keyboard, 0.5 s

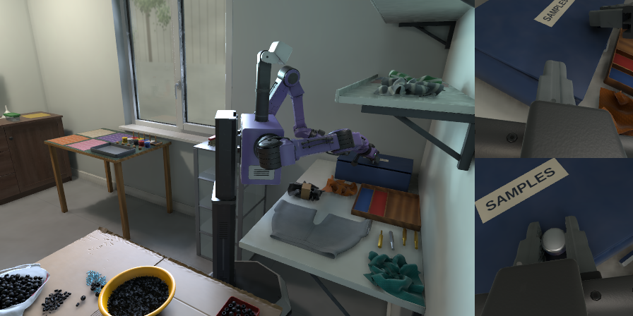R 748 505 1464, 69 55 47, 57 -1 -82, 25. L 565 462 1587, 93 34 -16, -17 0 -99, 0. Base. Camera 651, 1 33 94, 100 -2 0

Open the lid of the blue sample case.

R> d11 r63 w19 k7 q1 l2 x25
